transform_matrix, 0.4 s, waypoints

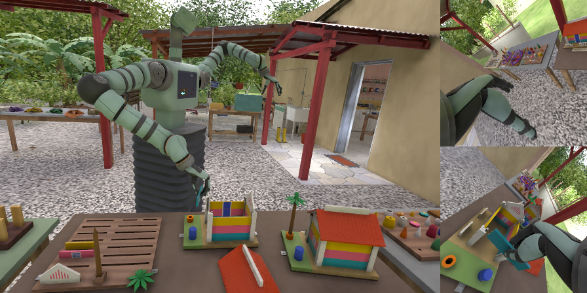R 348 -368 886, 0 0 -100, 94 34 0, 2, tips 12 33 105, 17 47 105, 4 47 106. L 435 353 1231, 0 0 -100, -100 0 0, 81, tips 13 10 103, 18 -89 104, 3 -90 105. Base. Camera 679 -1042 1280, -35 90 -27, 92 38 6
right matrix: -0.337 0.941 -0.003 0.348 0.941 0.337 -0.002 -0.368 -0.001 -0.003 -1.000 0.886; gripper: 0.002; thumb: 0.012 0.033 0.105; index: 0.017 0.047 0.105; middle: 0.004 0.047 0.106
left matrix: 0.001 -1.000 0.003 0.435 -1.000 -0.001 0.002 0.353 -0.002 -0.003 -1.000 1.231; gripper: 0.081; thumb: 0.013 0.010 0.103; index: 0.018 -0.089 0.104; middle: 0.003 -0.090 0.105
base: 0.000 0.000 0.000

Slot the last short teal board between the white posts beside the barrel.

right matrix: -0.485 0.875 -0.005 0.380 0.875 0.485 0.000 -0.348 0.002 -0.004 -1.000 0.871; gripper: 0.000; thumb: 0.013 0.043 0.101; index: 0.018 0.040 0.103; middle: 0.004 0.042 0.104
left matrix: 0.000 -1.000 -0.001 0.435 -1.000 0.000 -0.001 0.353 0.001 0.001 -1.000 1.231
